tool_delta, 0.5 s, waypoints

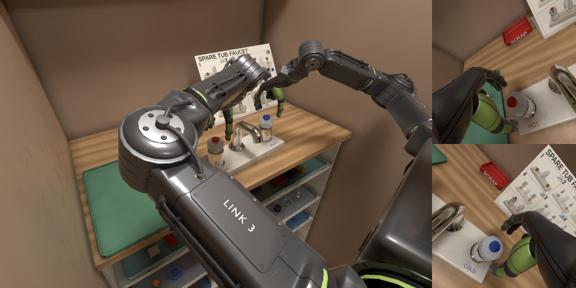R 179 359 721, 1 100 0, -69 0 72, 67, tips 15 6 125, 24 88 125, 6 89 125, -10 40 66, -21 39 59. L 0 354 577, 0 100 -1, 69 0 -72, 68, tips 15 -5 125, 24 -88 125, 6 -88 125, -10 -40 67, -22 -39 60. Base. Camera 505, -1 57 82, 100 1 0

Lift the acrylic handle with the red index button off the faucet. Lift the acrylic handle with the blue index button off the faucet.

R503504544500500500501t500500500i500500500m500500500r500500500l500500500 L501494545500500500501t500500500i500500500m500500500r500500500l500500500 B500500500
